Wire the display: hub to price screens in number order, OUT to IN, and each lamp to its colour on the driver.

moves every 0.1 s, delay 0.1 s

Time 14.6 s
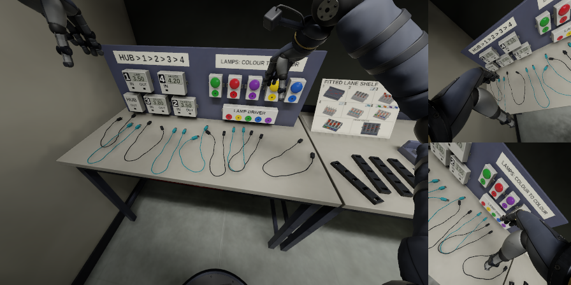C542 R545544360500600500491500600096t515488623i521606624m504606625r487607622l472604602e607537299 L423518344500600500509500400096t515512623i521394624m504394625r487393622l472396602e384516268 E495542

hold
B500500503
B500500510
B500500521
R498500500 L498500499 B500500533
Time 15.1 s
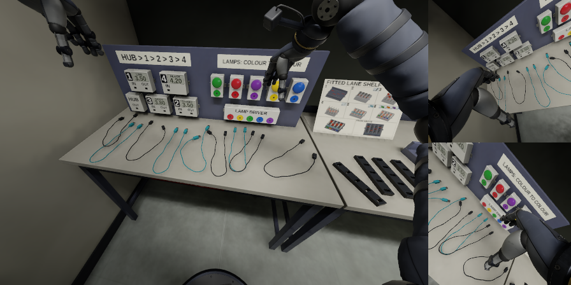C542 R545544360500600500491500600096t515488623i521606624m504606625r487607622l472604602e607537298 L423518344500600500509500400096t515512623i521394624m504394625r487393622l472396602e384516269 E495542

B500500543
B500500551
B500500559
R499499500 B500500566
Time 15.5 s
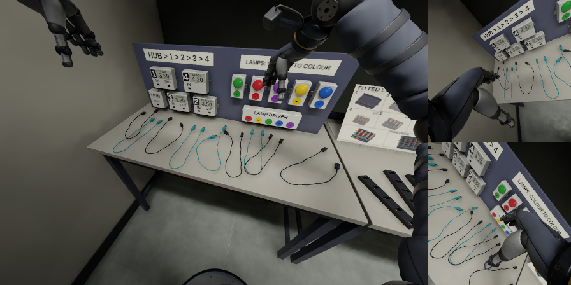C542 R545544360500600500491500600096t515488623i521606624m504606625r487607622l472604602e608537296 L423518344500600500509500400096t515512623i521394624m504394625r487393622l472396602e385516270 E495542

L499500499 B500500571
B500500575
B500500578
B500500580
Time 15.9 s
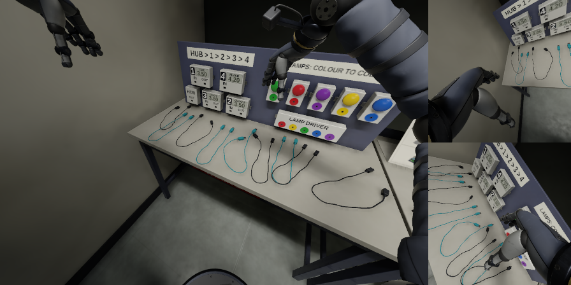C542 R545544360500600500491500600096t515488623i521606624m504606625r487607622l472604602e609537296 L423518344500600500509500400096t515512623i521394624m504394625r487393622l472396602e385516271 E495542

R500500499 B500500580
B500500579
B500500576
B500500571
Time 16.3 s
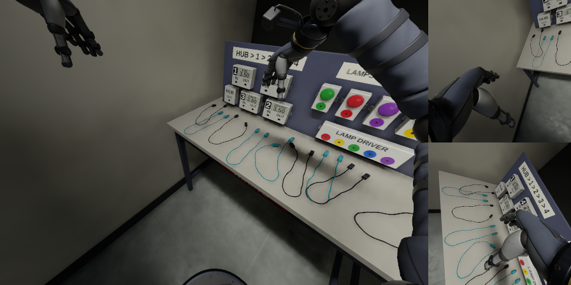C542 R545544360500600500491500600096t515488623i521606624m504606625r487607622l472604602e609537296 L423518344500600500509500400096t515512623i521394624m504394625r487393622l472396602e385516271 E495542

B500500565
B500500559
B500500551
L501499500 B500500542
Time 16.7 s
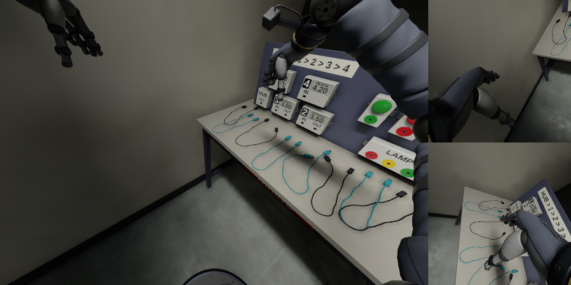C542 R545544360500600500491500600096t515488623i521606624m504606625r487607622l472604602e608537297 L423518344500600500509500400096t515512623i521394624m504394625r487393622l472396602e385516270 E495542

R502500500 B500500532
L502500500 B500500521
B500500510
R502500499 L503500501
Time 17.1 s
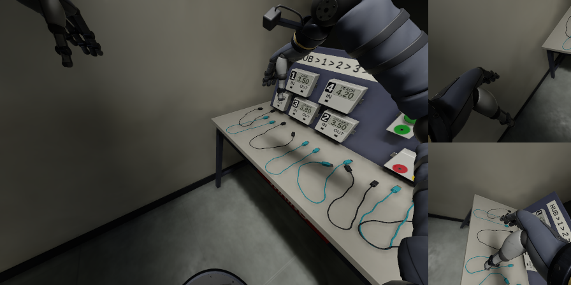C542 R545544360500600500491500600096t515488623i521606624m504606625r487607622l472604602e607537299 L423518344500600500509500400096t515512623i521394624m504394625r487393622l472396602e384516268 E495542

hold
hold
hold
hold
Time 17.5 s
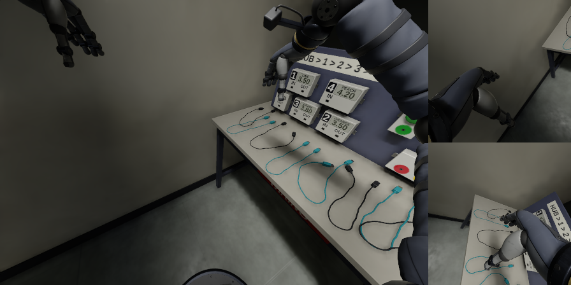C542 R545544360500600500491500600096t515488623i521606624m504606625r487607622l472604602e606537299 L423518344500600500509500400096t515512623i521394624m504394625r487393622l472396602e384516268 E495542

Lm500502500
Li498500500m500519499r500511501l500502501
Li496500500m500544485r500542494l502524507
Li495500500m502555462r502563467l506554496
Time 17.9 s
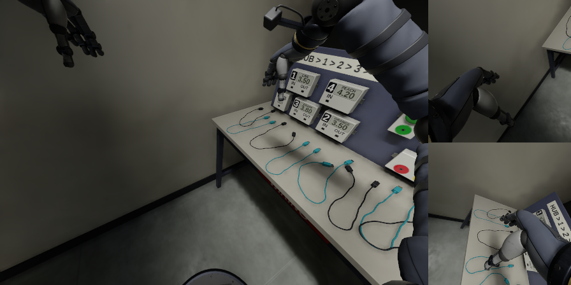C542 R545544360500600500491500600096t515488623i521606624m504606625r487607622l472604602e606537299 L423518344500600500509500400096t515512623i520394624m504406625r487401622l472398603e384516268 E495542

Lm502541456r503551448l507561468
Li498500500m502517469r502523457l505538455
Ll501511465
Lm500501494l500500486
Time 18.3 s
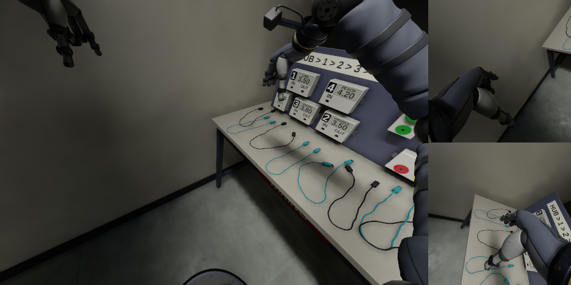C542 R545544360500600500491500600096t515488623i521606624m504606625r487607622l472604602e606537299 L423518344500600500509500400071t515512623i516395624m506456579r490461572l479462570e384516268 E495542

Lm500500496r500500498l500499494
Rm500498500 Lr500500498
Ri498500500m500481499r500489501l500498501 Lr500500498
Ri496500500m500456485r500458494l502476507 Lr500500498
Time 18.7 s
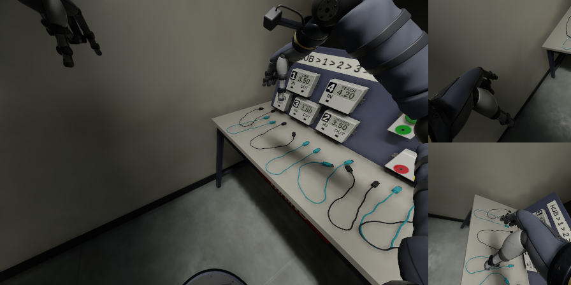C542 R545544360500600500491500600096t515488623i521606624m504605625r487606622l472604602e606537299 L423518344500600500509500400072t515512623i515394624m506456575r490461569l478461560e384516268 E495542

Ri495500500m502445462r502437467l506446496
Rm502459456r503450448l507439468 Lr500500498
Ri498500500m502483469r502477457l505462455 Lr500499499
Rl501489465 Lr500499499
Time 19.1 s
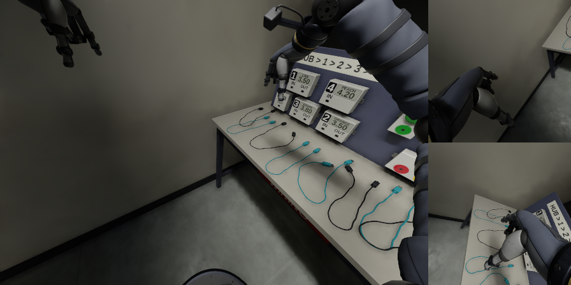C542 R545544360500600500491500600072t515488623i516604624m506545585r490540581l478541586e606537299 L423518344500600500509500400072t515512623i515394624m506456575r490461567l478461560e384516268 E495542

Rm500499494l500500486
Rt500501500i500499500m500500496r500501495l500501494 Lt500499500i500501500
R501500499501498499500t500509501i500491501m500500497 L499501499501502501500t500491502i500509502
R503499496502496498500t500513501i500489501 L498502496502504502500t500488501i500512501
